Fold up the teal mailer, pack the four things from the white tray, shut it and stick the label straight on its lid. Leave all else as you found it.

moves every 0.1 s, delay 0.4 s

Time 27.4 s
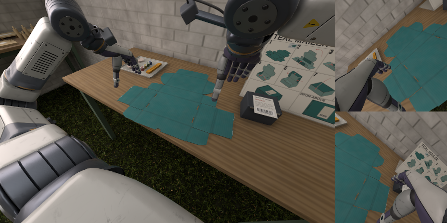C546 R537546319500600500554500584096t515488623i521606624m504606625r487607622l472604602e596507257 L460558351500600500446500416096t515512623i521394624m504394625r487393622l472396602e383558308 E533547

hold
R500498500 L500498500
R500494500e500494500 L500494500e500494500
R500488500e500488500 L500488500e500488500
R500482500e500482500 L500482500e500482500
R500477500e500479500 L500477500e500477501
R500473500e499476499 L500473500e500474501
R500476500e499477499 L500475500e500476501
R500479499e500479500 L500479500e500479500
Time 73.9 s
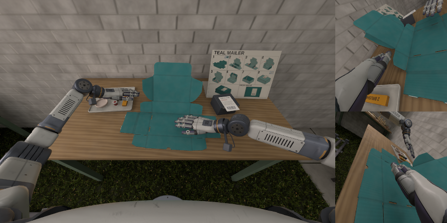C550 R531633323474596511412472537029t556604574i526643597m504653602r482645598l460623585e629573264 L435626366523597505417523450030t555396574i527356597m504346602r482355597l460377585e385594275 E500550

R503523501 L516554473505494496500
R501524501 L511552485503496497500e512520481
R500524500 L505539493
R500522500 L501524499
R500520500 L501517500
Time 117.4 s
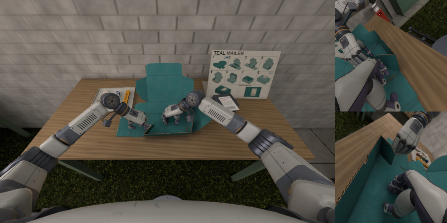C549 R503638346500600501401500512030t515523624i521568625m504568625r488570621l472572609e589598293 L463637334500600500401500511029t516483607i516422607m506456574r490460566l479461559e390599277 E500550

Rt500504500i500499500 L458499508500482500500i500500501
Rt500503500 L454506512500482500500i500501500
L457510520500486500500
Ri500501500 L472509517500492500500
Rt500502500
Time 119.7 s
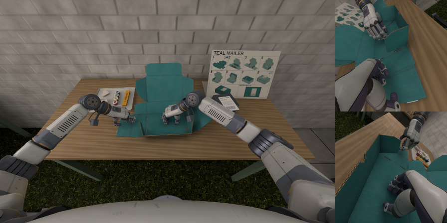C549 R504638346500600501401500512028t515524624i521568625m504568625r488570621l472572609e589598293 L437639345500600500405500470029t516483607i516422608m506456574r490460566l479461559e380595268 E500550

L505495536500472500500
L507497535500476500500
Rt500507499i500499500 L507501531500484500500
Rt500506499m500501500 L512507522500492500500
L520514511
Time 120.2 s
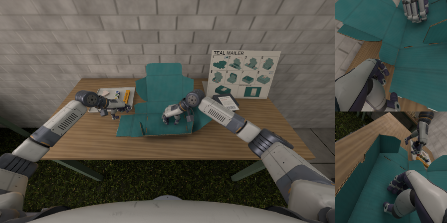C549 R504638346500600501401500512028t515524624i521567625m504567625r488570621l472572609e589598293 L433635359500600500431500428029t516483607i516422608m506456574r490460566l479461559e380594269 E500550

Rt500505500 L519517498501504501500
L505516484500514501500
Rt500506499 L494511477500520500500
L493506477500521499500
L501503480499520500500
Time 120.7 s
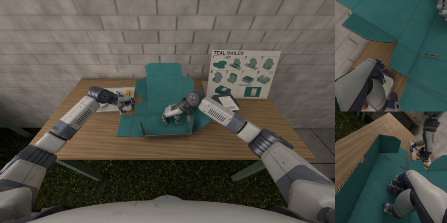C549 R504638346500600501401500512028t515524624i521567625m504568625r488570621l472572609e589598293 L440637369501600500446500416029t516483607i516422608m506456574r490460566l479461559e389597277 E500550

L507497485499519500500i500502500
Rt501508499m500499500 L511492490500517500500
Rt501509499i500498500 L514490493500515500500
Rt501510499 L519491494
Rt501509499 L523493493499501500500
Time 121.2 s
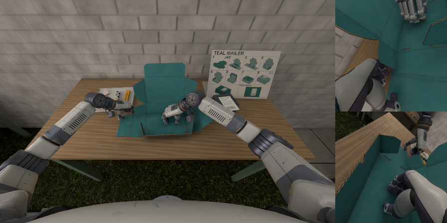C549 R504638346500600501401500512028t515524624i521567625m504568625r488570621l472572609e589598293 L440640359500600500422500437029t516483607i516422608m506456574r490460566l479461559e385597273 E500550

L526495495499495500500
Rt500507499i499499500m500501500 L527497499500493500500i500499500
Rt500505499 L528500503500493500500
Rt500504500i500501500 L528503507500493500500
L525506510500494500500i500499500
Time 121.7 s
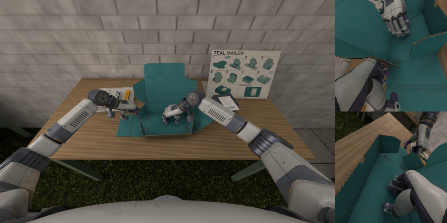C549 R504638346500600501401500512028t515524624i521567625m504567625r488570621l472572609e589598293 L448635354500600500414500449028t516483607i516424608m506456574r490460566l479461559e385596275 E500550

R501513500t501505500i500500501 L518507511500496500500
Rt501506499i500499500 L503504505500500500500i500499499
L484499495499504500500
Rt500505499 L468497492499507500500i500499500
L458500496500510500500
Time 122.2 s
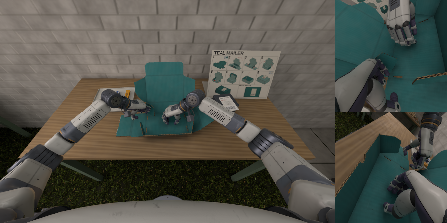C549 R504638346500600501401500512028t515524624i521567625m504568625r488570621l472572609e589598293 L462636356500600501421501439028t516483607i516423608m506456574r490460566l479461559e392600278 E500550

Rt501507499 L455500497501512500500
Rt501509499i500498500m500499500 L455496491501515499500
Rt501510499 L462494485502519499500i500501500
L473495483503524498500
Rt501509499 L483498484504528497500
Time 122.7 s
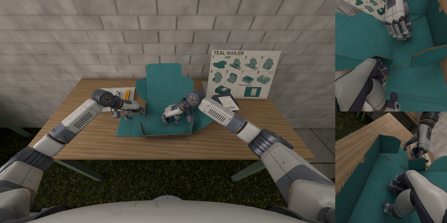C549 R504638346500600501401500512028t515524624i521567625m504568625r488570621l472572609e589598293 L450635354500600501415501448029t516483607i516422607m506456574r490460566l479461559e387597276 E500550

Rt501507499i500499500 L486499486504530497500
Rt501506499m500501500 L487508488503528497500
Rt500504500i499500500 L489522491503523498500
L493527494502515498500
Rt500503500 L498517498501507499500
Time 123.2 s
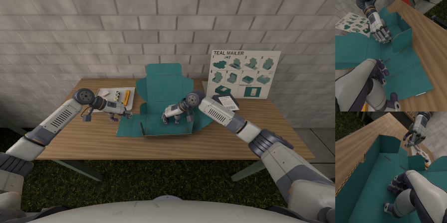C549 R504638346500600501401500512027t515525624i521567625m504567625r488570621l472572609e589598293 L435632346505600506401506485029t516483607i516423607m506456574r490460566l479461559e378592269 E500550

Rt501504500 L499506501500502500500
hold
hold
hold
L501507502
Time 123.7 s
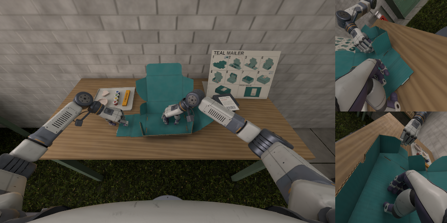C549 R504638346500600501401500512028t514524624i521567625m504568625r488570621l472572609e589598293 L432640342511599508401509514028t516483607i516423607m506456574r490460566l479461559e380593269 E500550

L502512502
L502512502
L503507502
L505504502
L508503502
L509503503
L509503503
